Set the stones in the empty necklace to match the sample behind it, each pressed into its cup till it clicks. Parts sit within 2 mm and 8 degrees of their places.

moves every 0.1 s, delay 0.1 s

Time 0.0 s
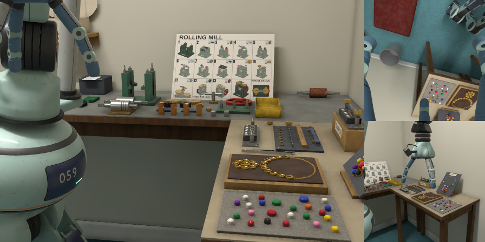C516 R448527393500600500537500593142t500418647i571541647m429541647e429436474

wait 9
R501501500t500501500i499500500m501500500
R506503501500501500500t500512500i490494500m510494500
R512507503500503500500
R520512506500505500500t500510499i491495499m509495499
R528516508500506500500t500507499i491495499m509495499
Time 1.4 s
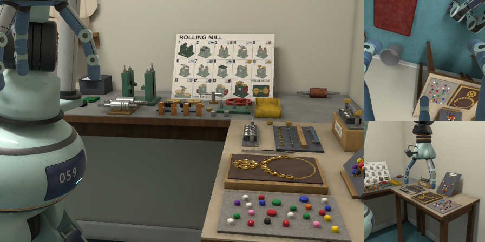C516 R452529394500600500540500592125t500429647i561535647m439535647e430436473

R532518508500507500500t500506500i490495500m510495500
R533519508500508500500t500505500i490494500m510494500
R534519509500508499500t500506500i489494500m511494500
R534519509500508499500t500507500i490494500m510494500
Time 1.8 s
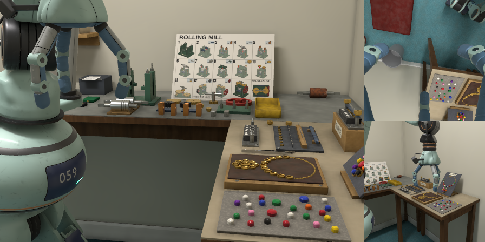C516 R466537398499600500550501586102t500437647i550529647m450529647e434438470

R534519508500508500500t500508500i490494499m510494499
R534519508500507500500t500509500i490494495m510494495
R534519509500507499500t500509500i490494491m510494491
R533519509500508499500t500509500i488493488m512493488
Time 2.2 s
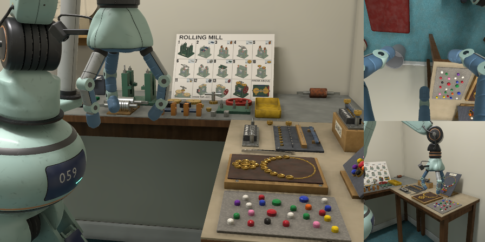C516 R481546402499600500560501580075t500448646i536521643m464521643e441441466

R534520509500508499500t500512495i490494491m510494491
R534519508500508499500t500512491i490494495m510494495
R534519508500508500500t500512488i492495498m508495498
R534519508500507500500t500512491i490494499m510494499
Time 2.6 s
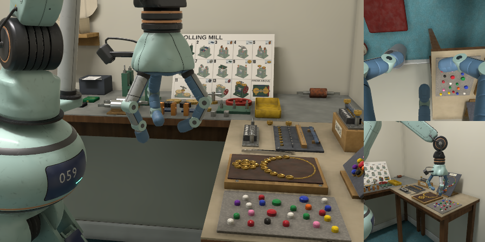C516 R496554406500600500570500572045t500463640i523513633m477513633e450446462

R534519509500507499500t500509495i495497500m505497500
R533519509500508499500t500506498i496498500m504498500
R533519509500508499500t500505499i498499500m502499500
R534519508500508499500t500504500
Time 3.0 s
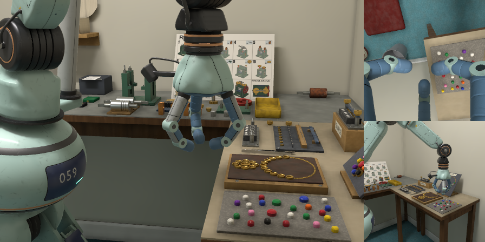C516 R511563410499600500577501563027t500474633i516509633m484509633e459453460

R535520508500508499500t500506500
R535520509500507500500t500506500
R534519509500507500500t500501500i499499500m501499500
R533518508500508499500t500502498i495497497m505497497
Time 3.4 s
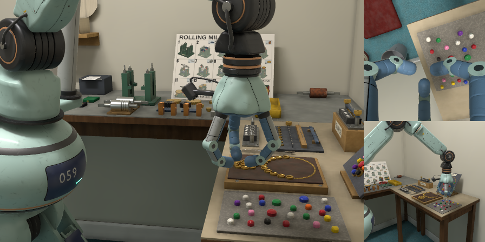C516 R527572415499600500584501554020t500481632i515509633m485509633e470462458

R530517508500507499500t500500499i499500500m501500500
R525515507500506499500t500504499i497498498m503498498
R518510505500504499500t500502501i502501501m498502501
R511506502500502499500
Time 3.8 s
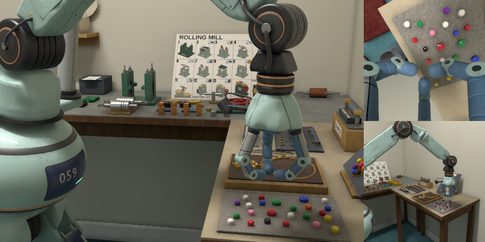C516 R539579418500600500589500545015t500482631i512507631m488507631e477470457

R505503501500501500500
hold
Ri501501501m499500501
hold
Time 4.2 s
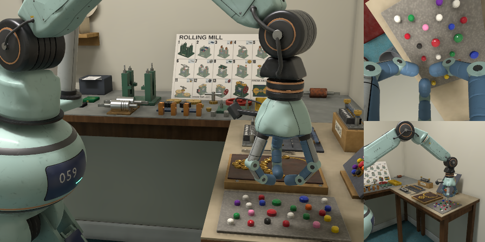C516 R541580418500600500590500544018t500483632i515509633m485509633e478471457

R500500500
R502502500
R504505501
R507508502
R510511503
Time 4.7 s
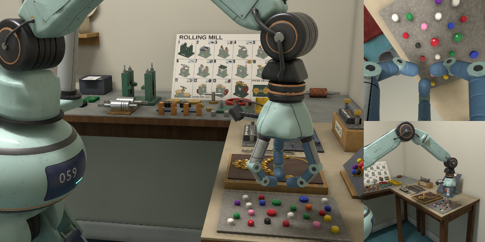C516 R543582419500600500590500544019t500483632i515509633m485509633e479473457

R511512503
R512513503
R512513504
R512513504
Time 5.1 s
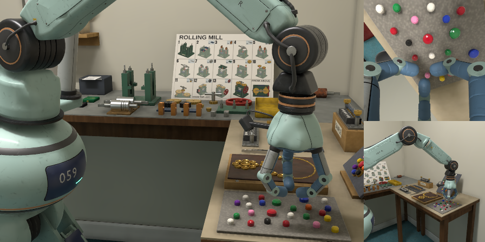C516 R548587420499600500590500544019t500483632i515509633m485509633e483479457

R512513503
R511513503
R510511503
R509510503
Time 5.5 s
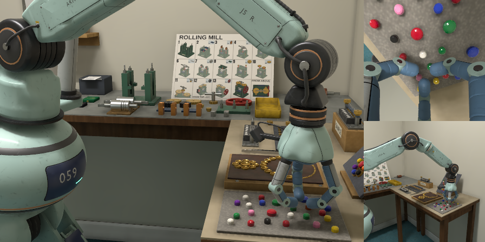C516 R553593422500600500590500544019t500483632i515509633m485509633e487485457

R506507502
R504504501
hold
hold
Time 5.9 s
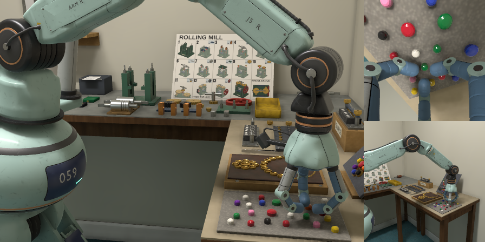C516 R555595423500600500590500544019t500483632i515509633m485509633e488487457

hold
R500507500t500505500i496497500m505497500
R500512500
R500510500i495497500m505497500
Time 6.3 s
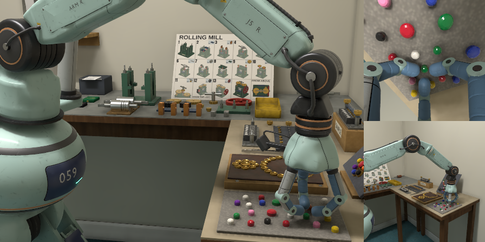C516 R554598423500600500590500544012t500486632i512507633m488507633e489489456

Rt500504500i495497499m505497499
Rt500504501i495497500m505497500
Rt500502499i496498497m504498497
Rt500502497i495497495m505497495
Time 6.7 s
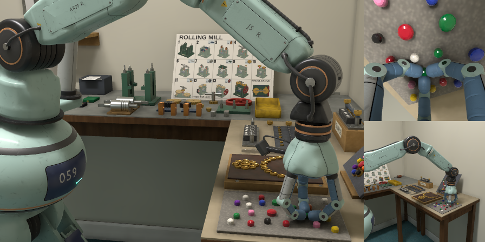C516 R555598423500600500590500544007t500489633i510506634m490506634e489489456

R500500500
R500495500i496498497
R500488501t500504498
R501482508t500504497i495497496m505497496
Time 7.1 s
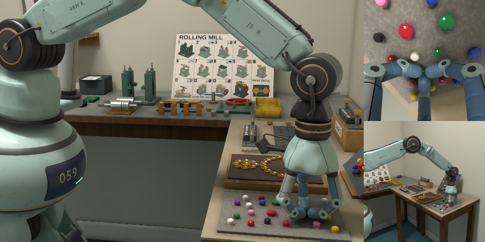C516 R555596423500600500590500544006t500488632i509505632m491505632e488488457

R502480518
R503483531t500505496i494496495m506496495
R503488541
R504494547t500506495i492495494m508495494
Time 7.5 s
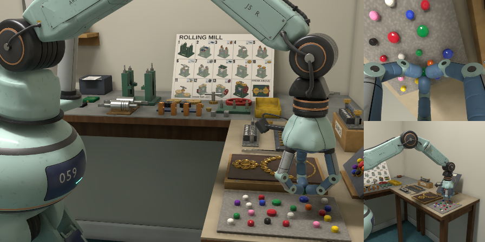C516 R556589435500600500590500544006t500488632i509505632m491505632e487480464

R505499549500500500500
R505500550t500507495i491494493m509494493
R504500549
R504500549t500509494i490494492m510493492
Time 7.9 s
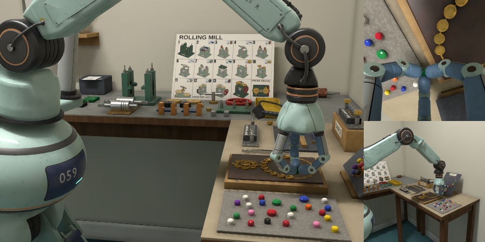C516 R557588457500600500590500544006t500488632i509505632m491505632e488475474

R505500550i489493491m511493491
R505500550
R505501549t500510493i488492490m512492490
R504502545
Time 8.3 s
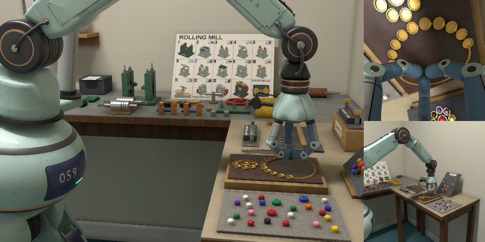C516 R559588479500600500590500544006t500488632i509505632m491505632e489474485

R503504538t500511492i487492489m513491489
R502506526t500512491i486491488m514491488
R502507516
R501504507i485490487m515490487
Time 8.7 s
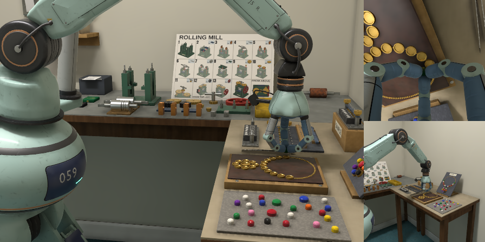C516 R560591492500600500590500544006t500488632i509505632m491505632e491475490

Rt500513490m515490486
R500500500t500514489i484490485m516490485
hold
R500501500
R501504500
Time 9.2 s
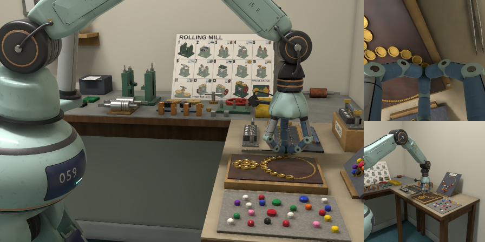C516 R560591492500600500590500544006t500488632i509505632m491505632e491475491

R503508501
R503509501
R501508500
R500508500
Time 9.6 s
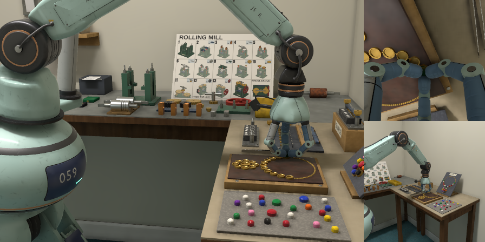C516 R561594492500600500590500544006t500488632i509505632m491505632e492478491

R500510500
R500511500t500513490i482490484m518490484
R500509500
R500503500
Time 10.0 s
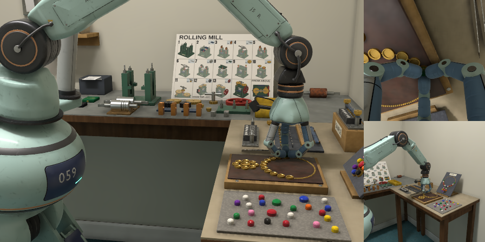C516 R561594493500600500590500544006t500487631i510505631m491505631e492478491

R500498500
R500497500
R500497500
hold
hold
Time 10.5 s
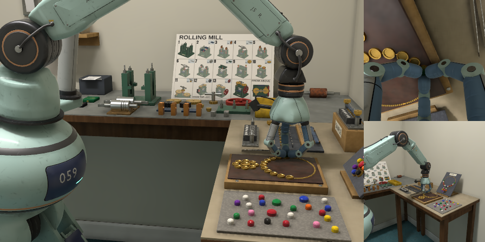C516 R561594493500600500590500544006t500487632i509505632m491505632e492477491

R500498500t500507495i490495492m510495492
R500499500t500500499i499500500m501500500
Rt500498500i502501500m498501500
R500497500t500496500i504502500m496502500
R500493500t500495500i505503500m494503500
R499490499t500497500i504503500m495503500
R496490493500502500500
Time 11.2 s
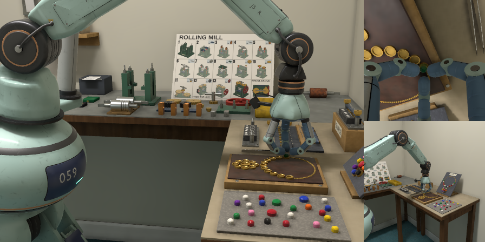C516 R561591492500600500590500544016t500483632i514507632m486507632e491476491

R492493485500505500500
R486496474500505500500t500500501
R482499465500505500500
R479500460500506500500
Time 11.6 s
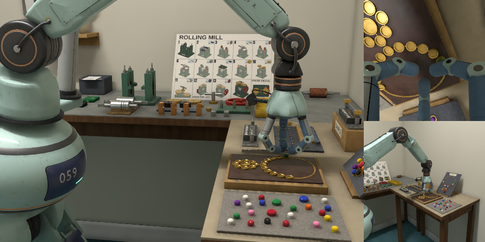C516 R556589482500600500593500537018t500482633i515508632m485508632e487471485

R478500459500506500500
R478500459500505501500
R477500458499505501500
R478500458499506500500
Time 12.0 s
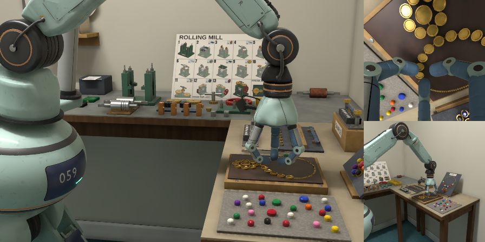C516 R546589463500600500596500529018t500483633i515508632m485508632e483467477

R478500458500506500500
R478501459500506500500
R478503459499506500500
R480509463499505501500
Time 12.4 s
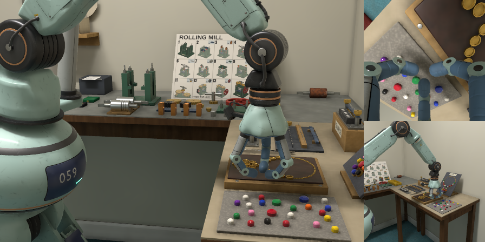C516 R537589445501600500598499520018t500483633i515508632m485508632e478465468

R483515468500504501500
R489515477500504500500
R493512486500503500500
R497507495499502500500
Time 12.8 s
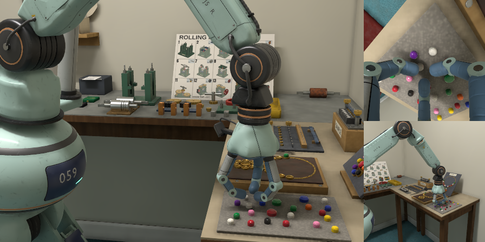C516 R531595434500600501599500515018t500483633i515508632m485508632e478469462

hold
R500500500500500500500
hold
hold
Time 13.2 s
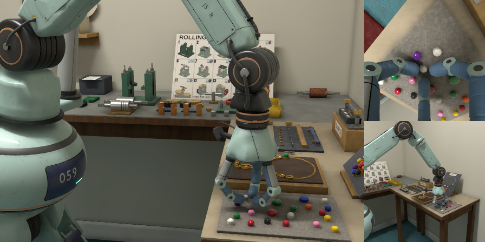C516 R531596434500600500599500514018t500483633i515508632m485508632e478469462

R500505500t500506500i496498501m504498501
R500509500
R500507500t500505500i496498500m504498500
R500503500t500505500i495497500m505497500
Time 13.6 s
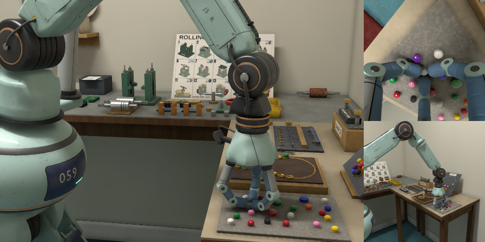C516 R531598434500600500599500514010t500488633i511507633m488507633e479470461

Rt500505500i495497500m505497500
Rt500502498i496498497m504498497
Rt500502497i495497495m505497495
R499501500
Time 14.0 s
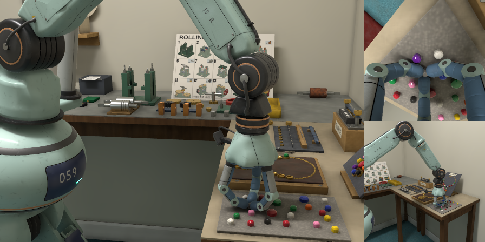C516 R531598434500600500599500514007t500489633i510506633m490506633e479470461

R499494500
R500488501i496498497m504498497
R504482508
R509480518
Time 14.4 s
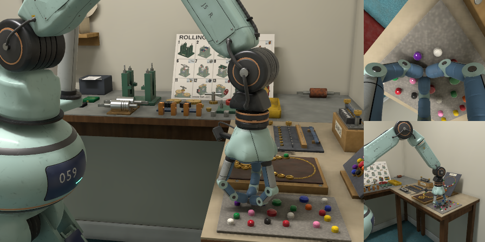C516 R531594435500600500599500514006t500489632i510505632m490506632e478467463

R514483530
R518488540
R521494546
R522499549
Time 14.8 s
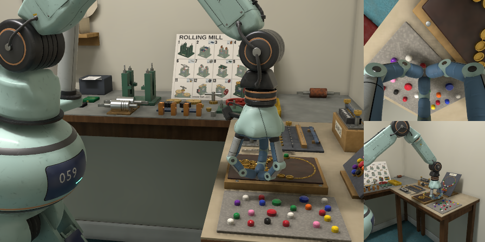C516 R539588451500600500599500514006t500489632i510505632m490506632e479465471

R523501550
R522500550
R522500548
R522500548
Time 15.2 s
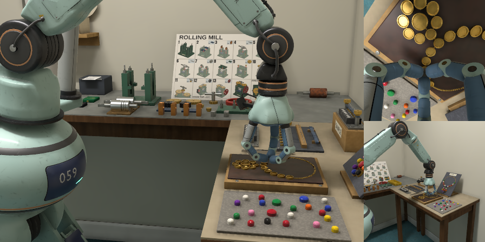C516 R548588473500600500599500514006t500489632i510505632m490506632e484467482

R520502544
R517504537
R512506526
R507507515
